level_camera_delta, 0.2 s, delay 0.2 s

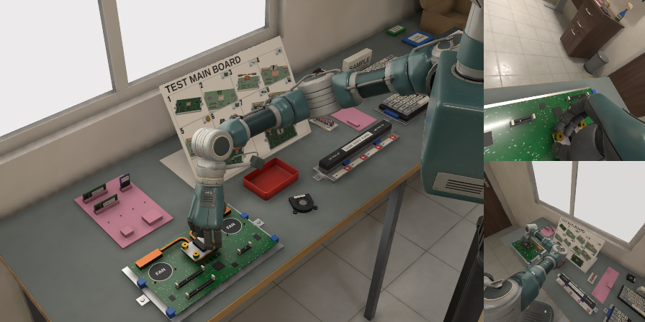R -61 945 895, 1 100 10, -12 10 -99, 15, tips 15 30 125, 24 60 124, 6 60 124, -10 41 57, -22 41 52. Base. Camera 1802, 0 63 78, 100 0 0

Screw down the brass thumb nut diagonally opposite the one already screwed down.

R500507499500439499502t500501500i500502501m500502501r500498505l501499504 B500500500
